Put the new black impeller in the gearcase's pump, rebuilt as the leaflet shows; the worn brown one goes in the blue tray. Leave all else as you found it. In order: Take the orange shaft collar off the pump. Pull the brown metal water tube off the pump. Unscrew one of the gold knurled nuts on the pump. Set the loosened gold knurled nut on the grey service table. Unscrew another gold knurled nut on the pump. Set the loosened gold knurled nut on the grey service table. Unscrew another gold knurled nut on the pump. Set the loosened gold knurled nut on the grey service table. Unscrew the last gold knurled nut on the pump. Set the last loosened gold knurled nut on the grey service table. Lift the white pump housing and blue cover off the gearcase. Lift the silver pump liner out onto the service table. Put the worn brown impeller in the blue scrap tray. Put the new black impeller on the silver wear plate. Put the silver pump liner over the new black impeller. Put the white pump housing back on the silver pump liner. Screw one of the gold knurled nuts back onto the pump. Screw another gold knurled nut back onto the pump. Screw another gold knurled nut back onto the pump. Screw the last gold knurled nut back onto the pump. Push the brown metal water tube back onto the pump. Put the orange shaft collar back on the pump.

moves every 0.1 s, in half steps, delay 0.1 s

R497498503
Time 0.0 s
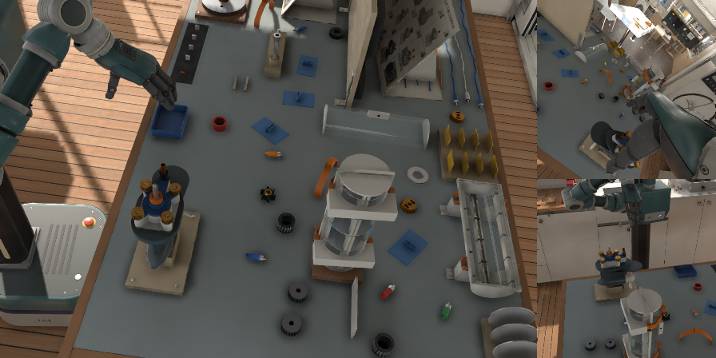C552 R453690451499600501600500503096t515488623i521606624m504606625r487607622l472604602e391683389

R497500503
hold
Re496498495
hold
Re493494492
Re492492491
R497500503e491488492
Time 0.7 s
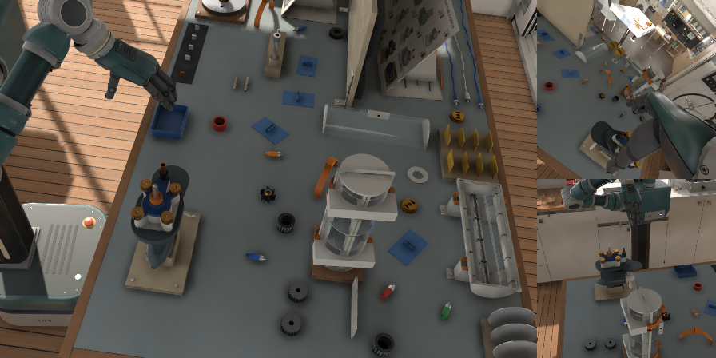C552 R453690451499600501600501503096t515488623i521606624m504606625r487607622l472604602e391682388

Re491488492
Re489486491
Re489484491
Re489484491
R498500501e489484491
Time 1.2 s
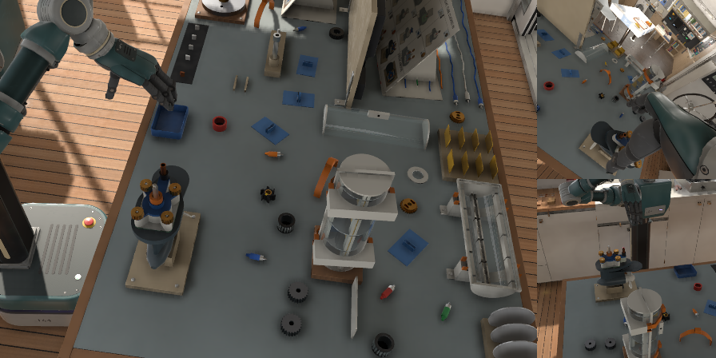C552 R453690451499600501600501503096t515488623i521606624m504606625r487607622l472604602e389677387

Re489484491
Re489482491
Re488480492
Re488480492
Re488480492
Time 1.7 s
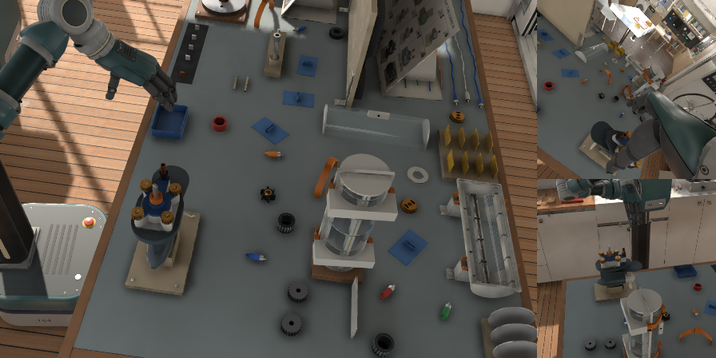C552 R453691451499600501600501503096t515488623i521606624m504606625r487607622l472604602e387672385

R498500504e488480492
Re489482494
Re492484494
Re489480494
Re486478493
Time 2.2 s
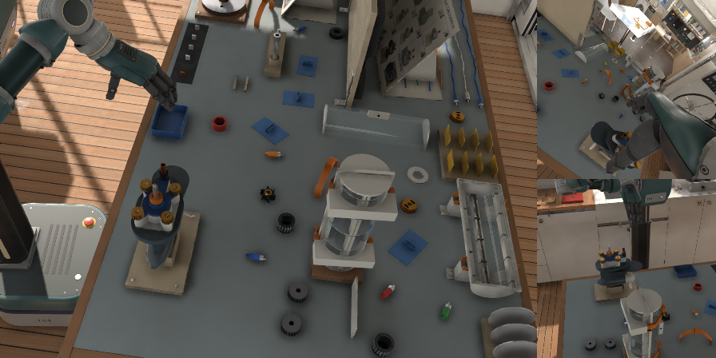C552 R453690451499600501600501503096t515488623i521606624m504606625r487607622l472604602e385666383

Re489482494
Re489478494
Re488474495
Re488478495
Re490482495
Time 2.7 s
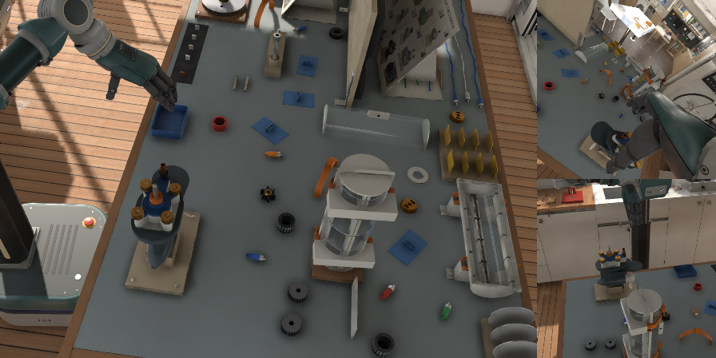C552 R453690451499600501600501503096t515488623i521606624m504606625r487607622l472604602e384659382

R497498503e490480495
Re490478495
hold
Re492492497
Re493494498
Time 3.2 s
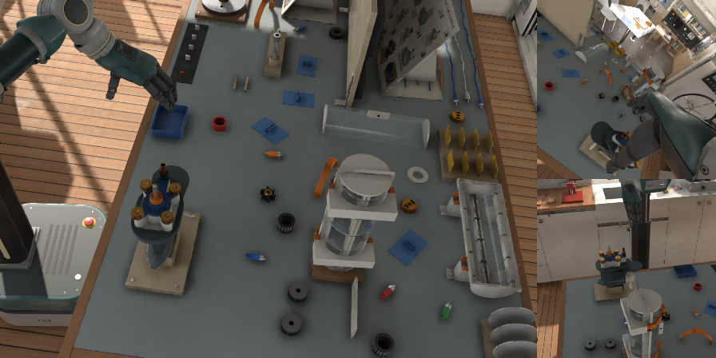C552 R453690451500600501600500503096t515488623i521606624m504606625r487607622l472604602e383653382

R497496503
hold
hold
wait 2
Ri501500500r500487501l500497502
Ri502500500m501500500r500460494l502476507
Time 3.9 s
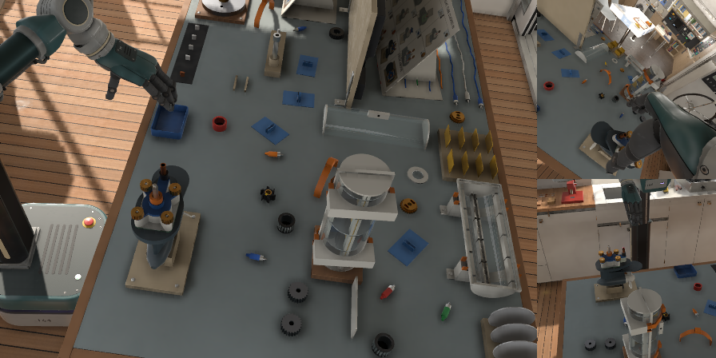C552 R453690451499600501600500503096t515488623i521606624m504606625r487606622l472604602e382652382

Ri502500500m502500500r502439468l506444494
Rm502500500r503450451l507439465
Rr502477453l504463454
Rr501496475l501491465
Rr500500491l500501488
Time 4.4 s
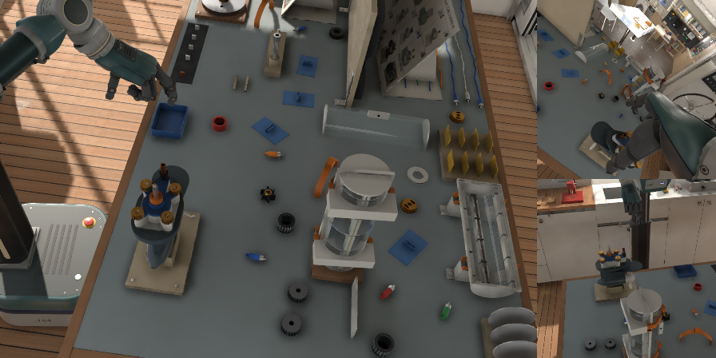C552 R453690451500600501600500503096t515488623i523606624m506606625r490540571l478537568e382652382

Rt500501500i500497501m500499500l501501495
R503506482t500506501i500490501m500493500r500500499
R511514451t500511501i500486501m500488500
R517522425499498498500t500515501i501488500m500488500
R519528409t500513500i501489500m500488500
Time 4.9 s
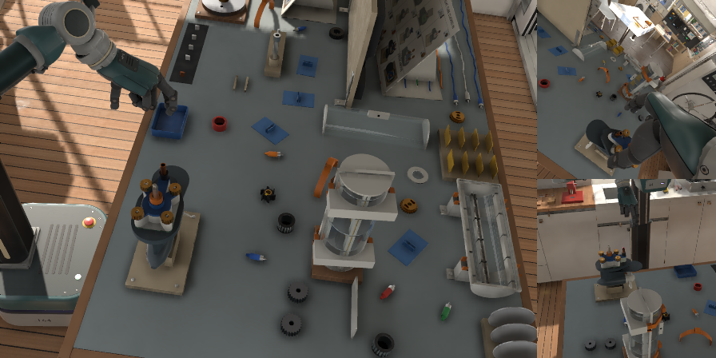C552 R455692444499600501600500503084t515496624i523593626m506597625r490540566l479539560e378654381

R521530405t500512500i500489500m500488500
R522530407t500513500i500489500m500488500
R518526420497500500500t500513500i500489500m500488500
R514518437t500510500i500495500m500489500
R508510464t500502500i500495500m500495500
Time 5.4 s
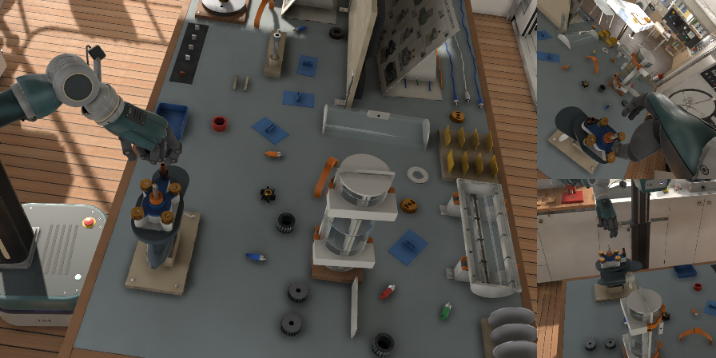C552 R461700420500600500600500504046t515517624i524576626m506578625r490540566l479539560e366660378

Rt500502500m500497500
Rt500506499i500494499m500496499r500500499l500500499
Rt500499500i500499500m500499500r501500500
R497498503t500500501i500501500r500500501
Rt500499500r500500501
R497498503l500500501
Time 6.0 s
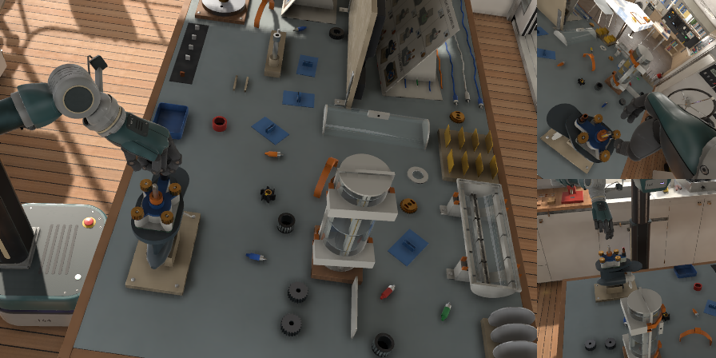C552 R462701416500600500600500503039t515520625i524573625m506573625r490540566l479539559e364660378

R497496505
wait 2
R497498503
hold
R497502503500508500500
R498510501500528500500
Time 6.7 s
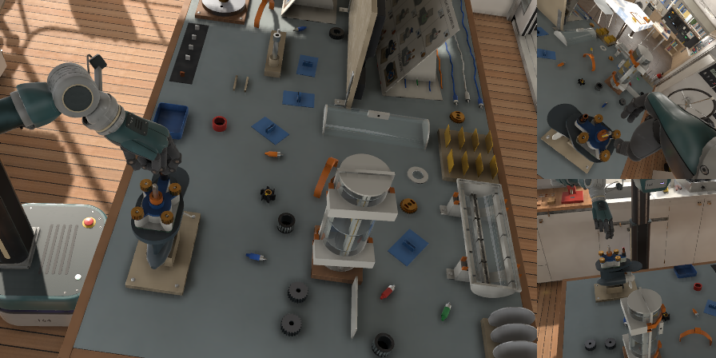C552 R462701417500600500600500503038t515521624i524573625m506573625r490540567l478539560e364660378

R500520503500548500500
R500524503499560498500
R500526503499566498500
R500526503500566500500e546486508
R500528500500568500500e557484511
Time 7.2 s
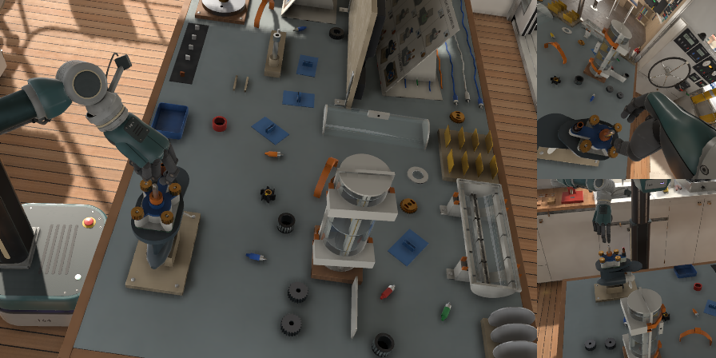C552 R462706417500600500592500460038t515521624i524573625m506573625r490540567l478539560e371659379

R500526500499568498500e561486513
R498528501499568498500e565490517
R497528503500568500500
R497526503500568500500
R497526503500566500500
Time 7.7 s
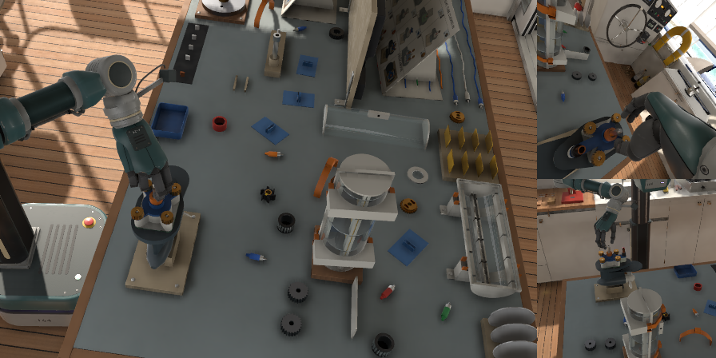C552 R463714416500600500550500414038t515521624i524573625m506573625r490540567l478539560e388656383

R497526503500566500500
R498528501499564498500
R500528503499554498500
R497528503500530500500
R497524503500510500500
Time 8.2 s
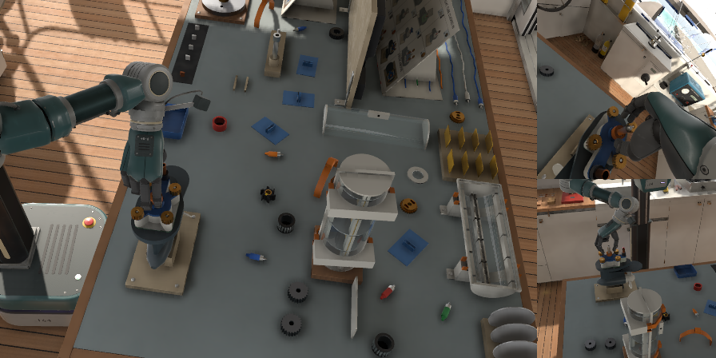C552 R463722416501600500494500400038t515521624i524573625m506573625r490540567l478539560e403658390

R496514501e504498505
hold
hold
hold
R497498505
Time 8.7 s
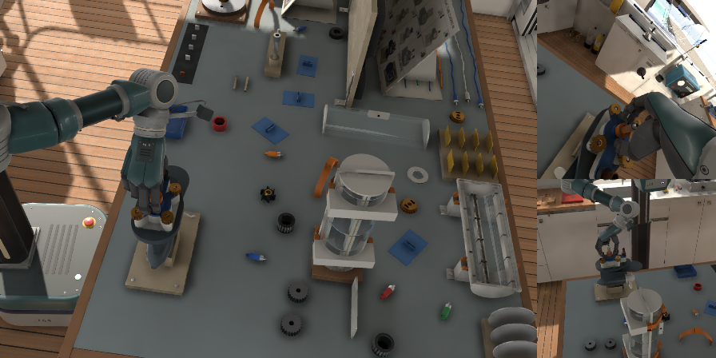C552 R463726416500600500489500401038t515521624i524573625m506573625r490540567l478539560e404658391

R495498510
hold
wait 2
Rt500502500i500497500m500497500
Rt500504500i500495500m500495500
Ri500495500m500495500
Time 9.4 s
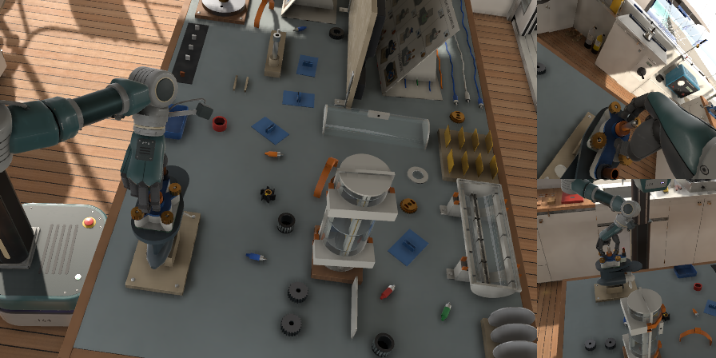C552 R462726417500600500489500401037t515521624i524573625m506573625r490540567l478539560e404658391

Rt500504500i500495500m500495500
Rt500503500i500495500m500495500
Rt500503500i500495500m500495500
Rt500503500i500495500m500495500
Rt500503500m500495500
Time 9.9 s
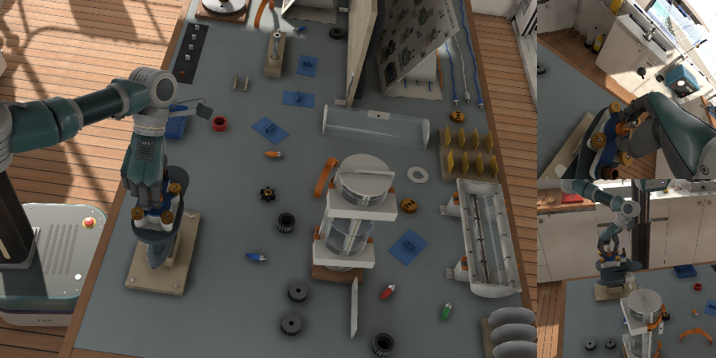C552 R462726417500600500489500401023t515526624i524565626m506565625r490540567l478539560e404658391

Rt499500500i500498499m500499499
Rt500506499i499495499m500496498r500500498l501500499
Rt501512497i499493498m500493497r500500497l501500497
R497500503t501515496i499492498m500493498r500500497
R497498503r500500497l501500497
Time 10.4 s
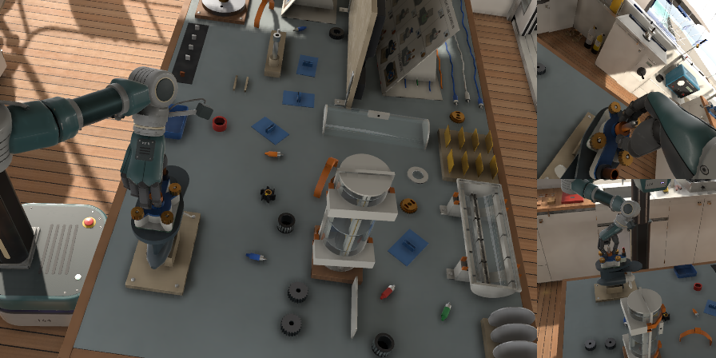C552 R462726417500600500489500401018t515529624i524562625m506561625r490540565l479539559e404658391

R497486503m500493498r500500497l501500497
R497472503i498493498r500500497
R497452503r500500497l500500498
R497438503r500500497l500500498
R497438503l500500498e492474497
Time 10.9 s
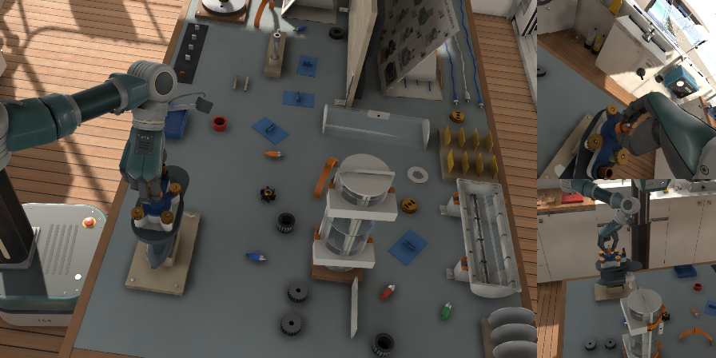C552 R462720417500600500490500401014t515532623i524561625m506560625r491540560l480539555e403656390

R497448503t502512497r500501498l500501498e494468500
R497468503
hold
Rt501515496m500494497r499501499l500501499
hold
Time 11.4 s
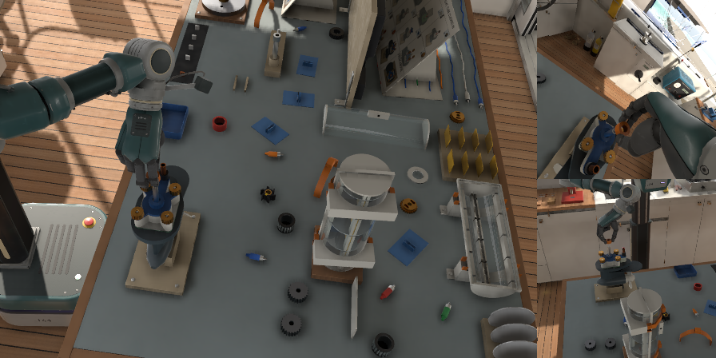C552 R462710417500600500490500401017t515529624i524561626m506560625r491541558l479540552e402651390

R502498506
R523498520500496500500t501515496r500501499l500501499e526486517
R549498535500488500500e542476530
R569500549500484500500e561482545
R578506557499482498500e562490550
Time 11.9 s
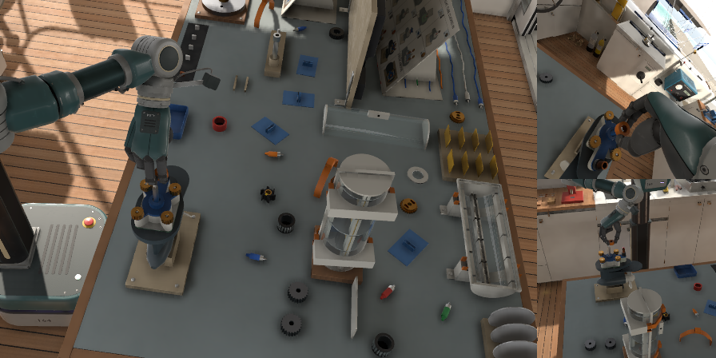C552 R467710421500600500494500400018t515529624i524561626m506561625r490542556l478541551e407648394

R576526554499478498500
R568546547499476498500
R553568539500478500500
R542582533499480498500
R536590527500480497500
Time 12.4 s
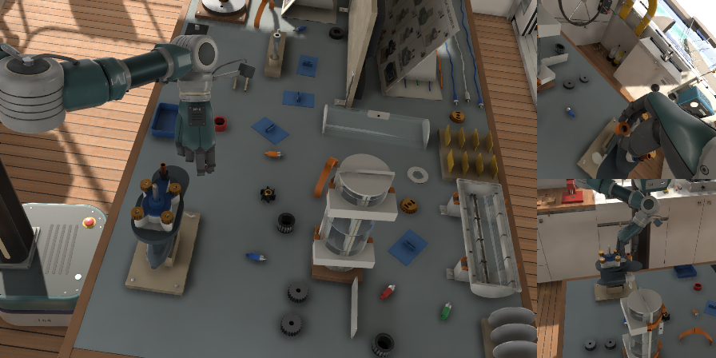C552 R487720434499600500513500401018t515529624i524561626m506561625r490542556l478542551e423650407

R535592525502480499500
R534592526500480500500
R534590526499480498500
R535590525499480498500
R535592525499480498500
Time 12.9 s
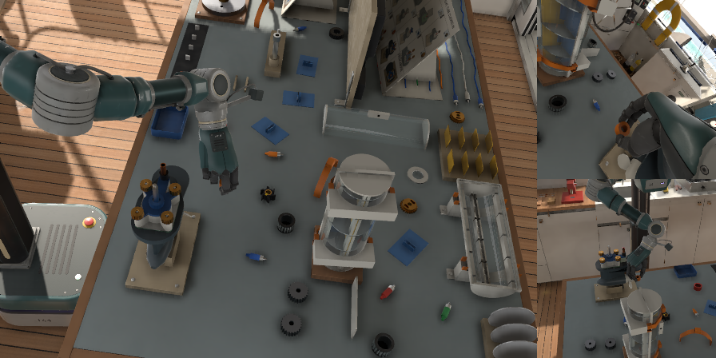C552 R497745442499600500531500405018t515529624i524561626m506561625r490542556l478542551e431662417

R535592525500480497500
R534590526500480497500
R527590522499482498500
R519586515499488498500
R509568508500494497500i499492497m500495498r500501499
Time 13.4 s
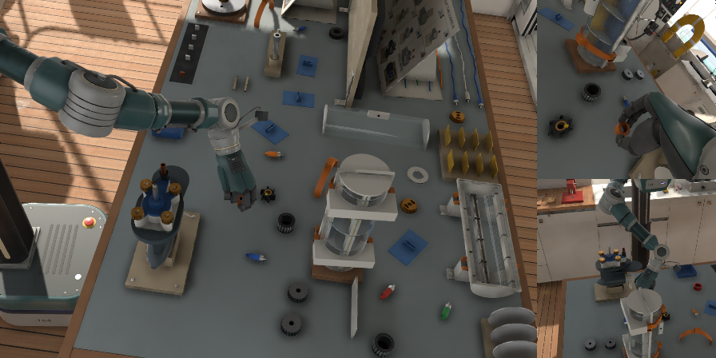C552 R507770448499600500547500412018t515529624i524561626m506561625r490542556l478542551e436677430

R501548502
R497532500
R497522500500500500500t501516495i498492498
R497512503
hold
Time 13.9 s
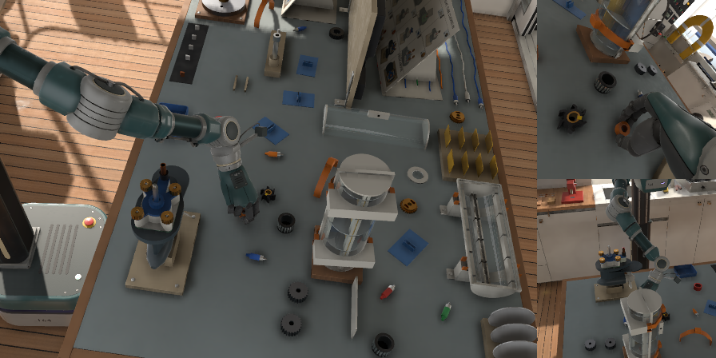C552 R508783449500600500549500413018t515529624i525561626m506561625r490543556l478542550e436686437

hold
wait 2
Rt501511497i498493498m500495498
Rt500504499i499498499m500498499
Rt500499500i500501500m500501500
Rt500499500i500501500m500501500
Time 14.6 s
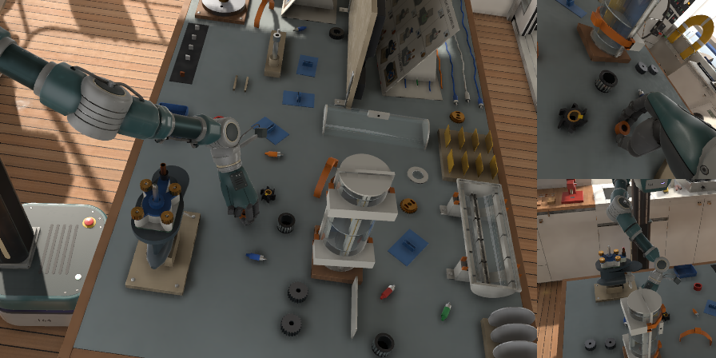C552 R508784449500600500549500413019t515529624i525563626m506562626r490543555l478542550e436686437

Rt500499500i500502500m500502500
Rt500498500i500502500m500502500
Rt500495500i500507500m500507500r500499501l500499501
Rt500494500i499507500m500507500r500499502l501497503
Rt500496500i499505499r500499505l500499504
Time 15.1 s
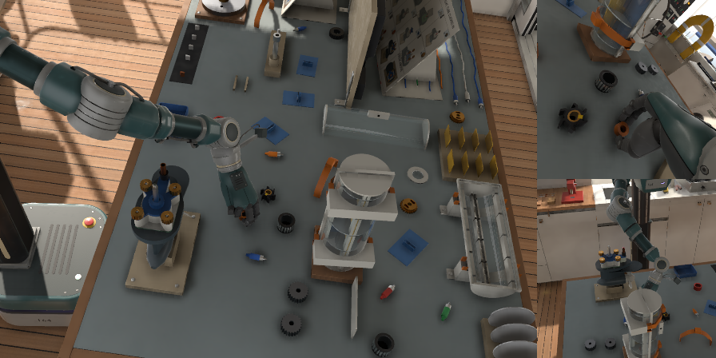C552 R508784449500600500549500413029t515525624i525568626m506568626r490542556l478541551e436686437

Rt500499500r500499504l500499503
Rr500499506l500500506
Rt500501500r500499505
R498492501i500499500r500499505
R497468500r500500502
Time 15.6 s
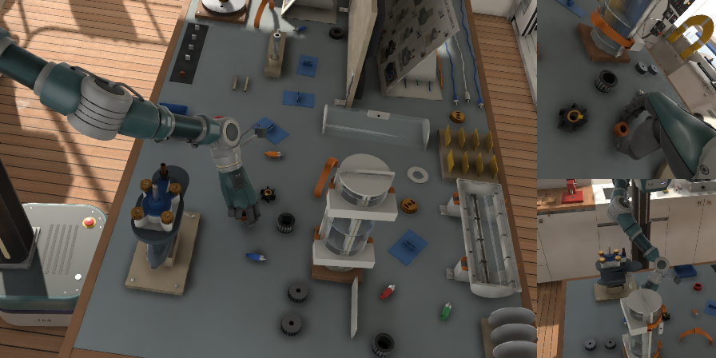C552 R508783449500600500549500413034t515523624i524571625m506571626r490540564l478539558e436686437

R494440500500498500500r500500501
R485416497500490500500
R471406494500480500500
R462402490500472500500
R457404490500468503500
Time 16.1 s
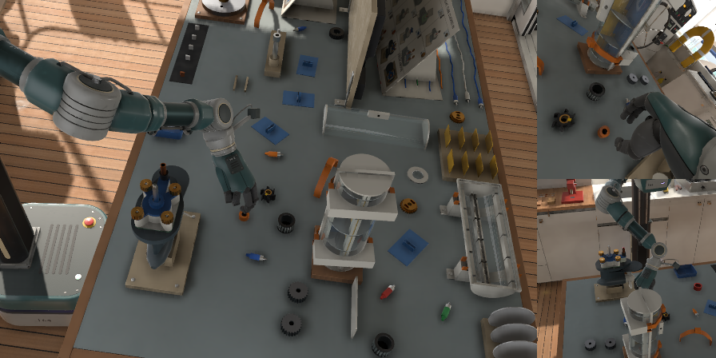C552 R505764448501600500558500419033t515523624i524570625m506571626r490540566l478539559e435674425

R457404490500468503500
R457404490500468503500
R460404490500466503500
R460404490501466502500
R457404490501468502500
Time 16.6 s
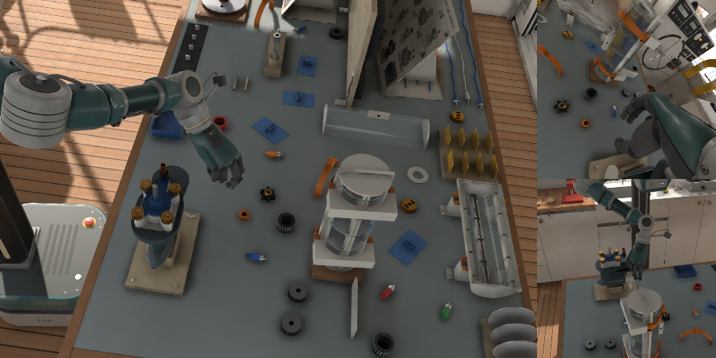C552 R494738444500600500580500441033t515523624i524570625m506571626r490540566l478539559e422657405

R457404490498468501500
R450410488498466501500
R437424483501464502500
R419450477501464502500
R408478474501466502500
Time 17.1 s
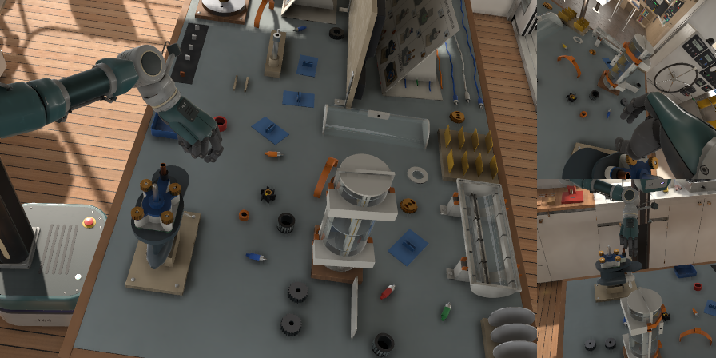C552 R480714439501600500595499469033t515523624i524570625m506571626r490540566l478539559e401649390

R418512479501470502500
R439540484501478502500
R467558492
R489562499498496501500
R497550503e508502503
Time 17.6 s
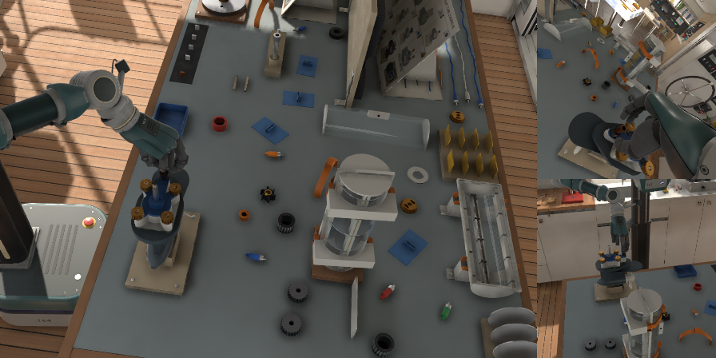C552 R464722434500600500599500488033t515523624i524570625m506571626r490540566l478539559e380657381

R497534503e507498502
R498514501
R496504501
hold
hold
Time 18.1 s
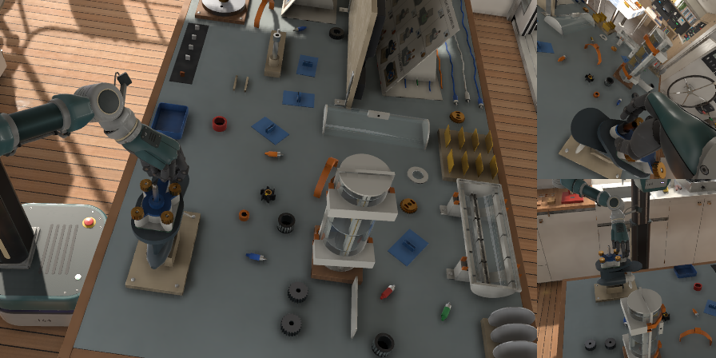C552 R464728434500600500599500489033t515523624i524570625m506571626r490540566l478539559e382657381

R501500502
R502500499
R500500500
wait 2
Rt500505500i500496500m500494499
hold
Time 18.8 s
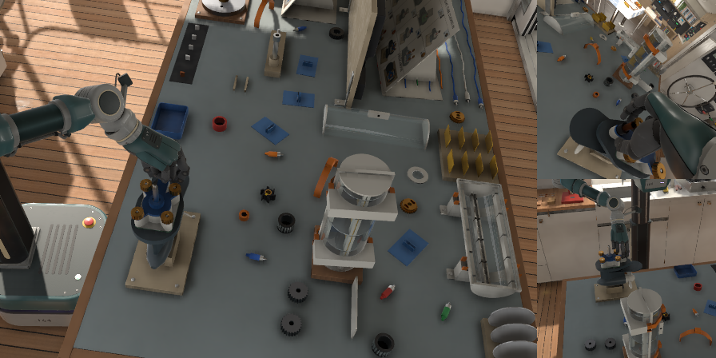C552 R465728434500600500599500489033t515523624i524570625m506571626r490540566l478539559e382657381

Ri500495500m500494500
Rt500504500i500495500m500495500
Rt500504500i500495500m500495500
Rt500504500i499495500m500495500
Rt500504500i499495500m500495500
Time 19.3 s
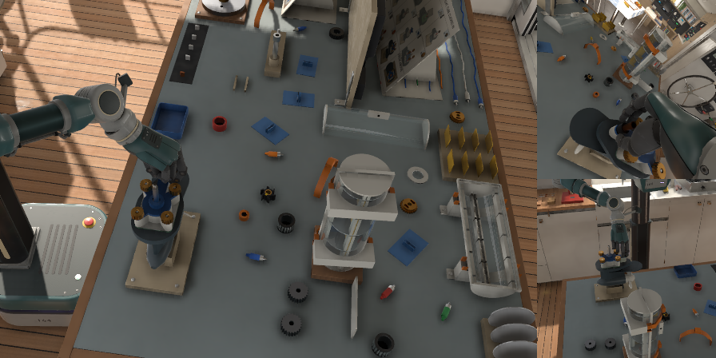C552 R465728434500600500599500489018t515530624i524563625m506562625r490540566l478539559e382657381

Rt500499500i500495500m500496500
Rt500507498i500497499m500497498
Rt502522492i498490496m499490495r500500498l501500498
Rt504535484i497484493m499484492r500500497
Rt505538481i496481492m499482491l501500497
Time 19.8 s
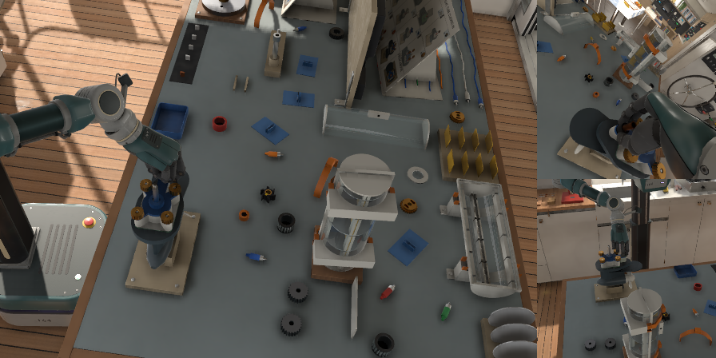C552 R465728434500600500599500489009t515533624i524558625m506557624r490540565l479539559e382657381

R498494501r500500497
R498486501t505530486i497484493m499486492r500500497l500500498
R498478501m500486493l500500498
R497474503t505533484i498480492m500485492r499500497l500500498
R497482503t503528488i497483493m500488494l500501498
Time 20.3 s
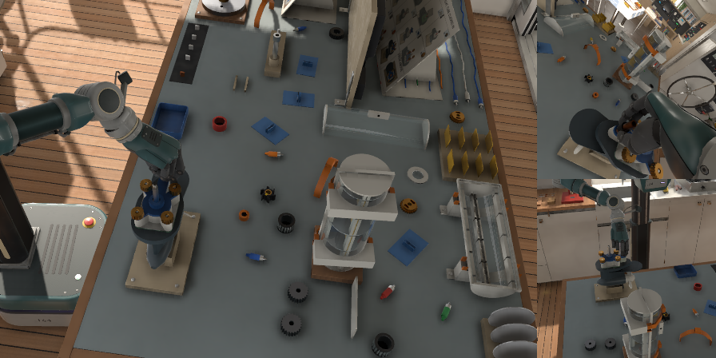C552 R465726434500600500599500489008t516535624i524559625m505556624r491540561l479540555e381657381

Rr500501497l500501498
Rt502527488l500501498
Rr500501498l500501498
hold
R497504503t501514495i497492497m500494497
R497516503t501500500i500500501m500499500r500500501l500499501
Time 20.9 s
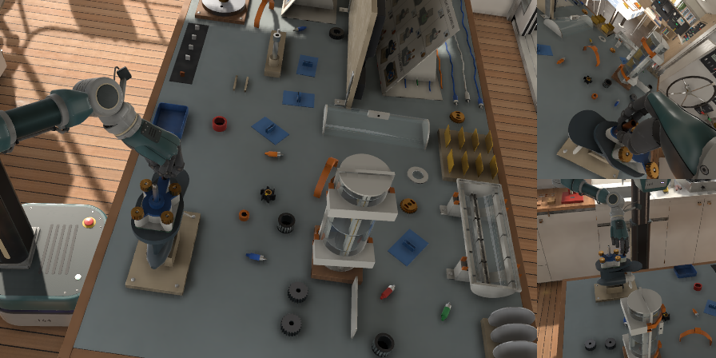C552 R465724434500600500599500489008t516535624i525559626m505556625r490541557l478541551e381656381

R497520503t500499500i500501500m500501500
R498512501t500497500i501502500m500503500
Rt500497500i500502499m500503500
Rt500497500i500503500m500503500
R498498504t499495501i499506500m500508501r500500502l500500502
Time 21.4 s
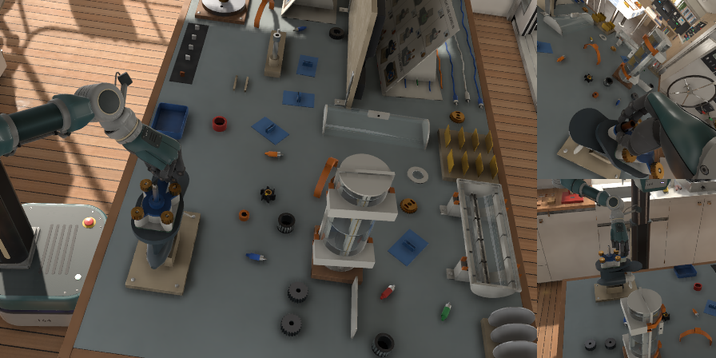C552 R465727434500600500599500489013t516532624i525561626m505558624r490541558l478540552e381657381

Ri499504500m501507501r500499504
Rm501506500l501499505
Rm501502500l500500503
Rr500500502l500500503
Rt500507500i499494500m501496500r500500505l500499503
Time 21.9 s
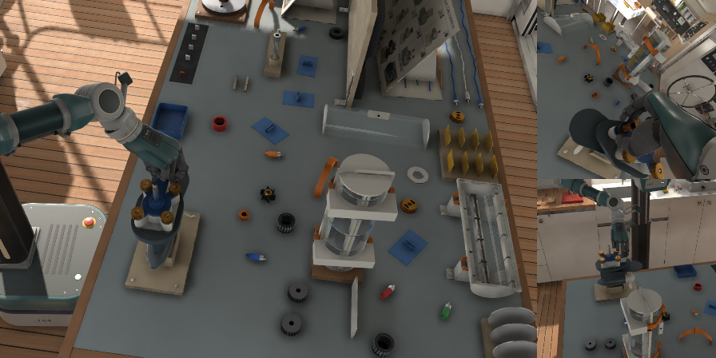C552 R465727434500600500599500489024t515527625i524566626m506566625r490540562l479540556e382657381

Rt500506500m500495500r500500504l501499503
Rt500506500i500494500m500495500
Ri500494500m500495500
Rt500500499i500499500m500495500
Rt500503499i499498499m500499500
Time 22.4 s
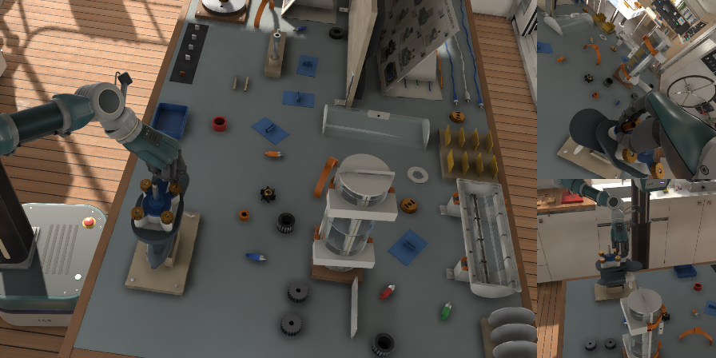C552 R465727434500600500599500489014t515532625i524560626m506561625r490540566l479539560e382657381

Rt501513496i499495498m500498498r500500499l500500499
Rt501520494i499491497m500495497r500500497l500500497
R497488503t502521493i498490497m500492496l501500497
R497468503i498490496m499492496r500500497
R497454503r500500497l501501497
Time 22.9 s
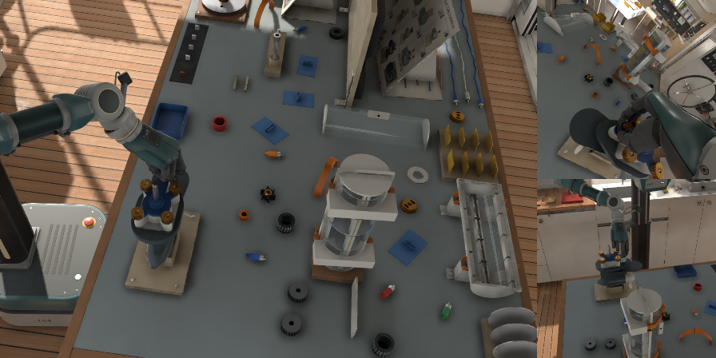C552 R465727434500600500599500489009t515536624i524559626m507559625r490540564l479539557e381657381

R497450503i498489496m499491496
R497450503r500500497
R498452504t502518493i498489496m500491496r500500497l500500498
R500464503l500500498
R498482501t503519493i497488496r500501498l500500498
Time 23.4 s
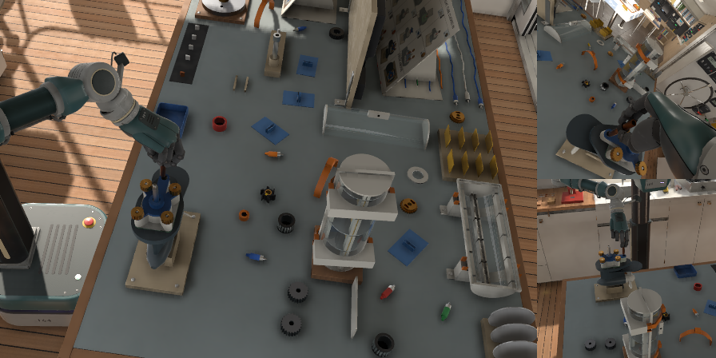C552 R464714434500600500599500489008t515536624i524559626m505559625r491540559l480540554e379656380

hold
hold
Ri497486495r499501499l500501499
R508490503500504500500
R527472503502510499500
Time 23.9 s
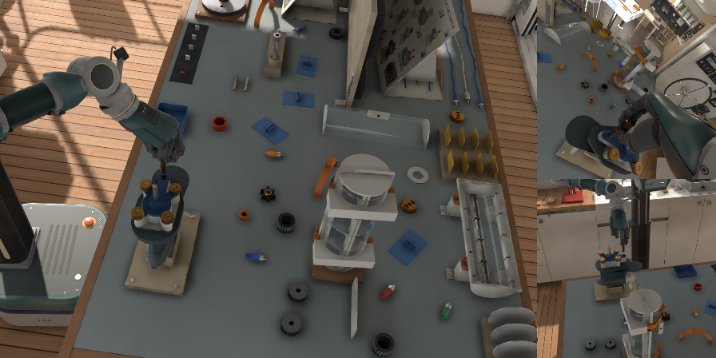C552 R465712434500600500599500489009t515536624i524560626m506559625r490541557l479540552e379655380

R556472504500518497500r500501499l500501499e551472516
R585494503499528496500e582464530
R593528504499534496500
R576564503499534496500
R557586501499534496500
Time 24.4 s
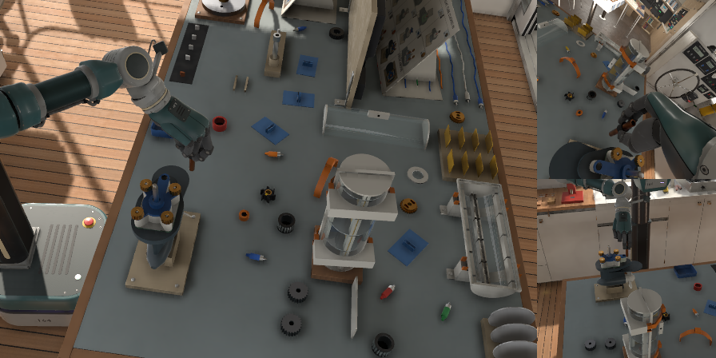C552 R482711434502600500595498470009t515536624i525560626m506559625r490542556l478542551e396649387

R544596502499534496500
R539600503498534494500
R539602503498532494500e573540553
R540602503498532494500e568542557
R540602503496532495500
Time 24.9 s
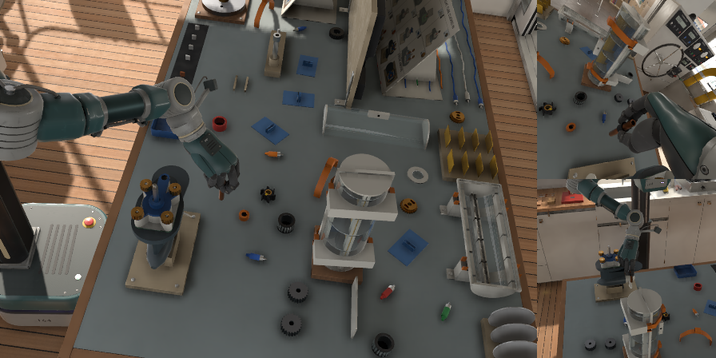C552 R496737435504600499581496442009t515536624i525560626m506559625r490542556l478542551e416656399

R537602503497530497500
R534598502499528496500
R523590502499520496500
R508570503
R498548501
